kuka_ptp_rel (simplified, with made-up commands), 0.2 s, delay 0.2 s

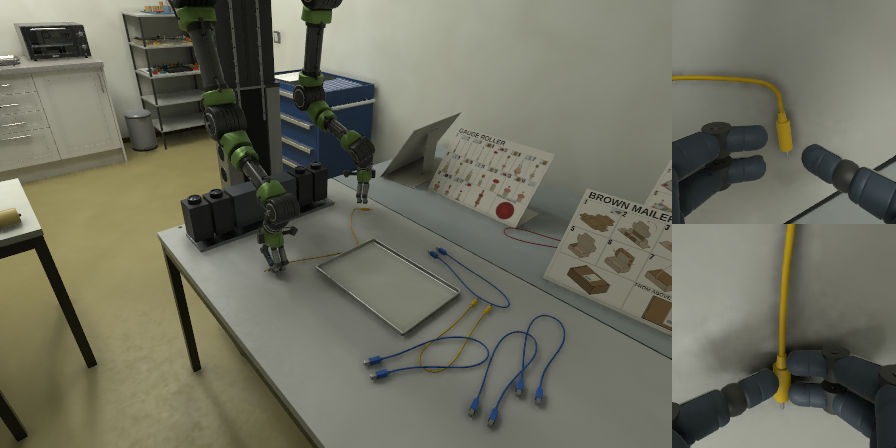R joints -5 13 54 -2 -100 4, 459 -205 723, 12 -6 -99, 99 4 11, 5, tips 0 -12 127, 12 10 130, -12 9 130. L joints 3 -17 93 -28 -94 -48, 310 279 758, 12 -4 -99, -65 76 -11, 22, tips 0 20 130, 12 -19 130, -12 -19 130. Torso joints 738. Base. Camera 1356 -636 1479, -69 51 -51, 58 81 3

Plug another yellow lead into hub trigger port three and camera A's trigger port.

R: PTP_REL {A1 -1.45, A2 -6.22, A3 6.93, A4 -6.72, A5 2.00, A6 -11.65}
R: GRIP(0.0)
R: SET_thumb({thumb_x 0.0, thumb_y 1.3, thumb_z -1.0})
R: SET_index({index_x 0.0, index_y -1.1, index_z -0.2})
R: SET_middle({middle_x 0.0, middle_y -1.0, middle_z 0.1})
L: PTP_REL {A1 -0.01, A2 0.10, A3 -0.12, A4 0.00, A5 -0.02, A6 0.00}
L: GRIP(22.3)
